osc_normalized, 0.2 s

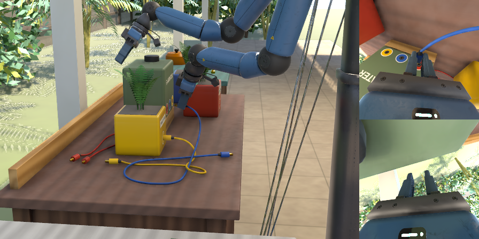R 716 -226 1081, 52 30 -80, -14 95 26, 30. L 466 -153 929, 30 -39 -87, 17 92 -35, 16. Base. Camera 283 1666 1361, 10 -96 -26, -99 -11 -1

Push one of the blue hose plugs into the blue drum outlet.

[0.000, 0.000, 0.000, 0.000, 0.000, 0.000, 0.36, 0.031, -0.038, 0.015, -0.011, 0.012, 0.153, 1.00, 0.000, 0.000, 0.000]
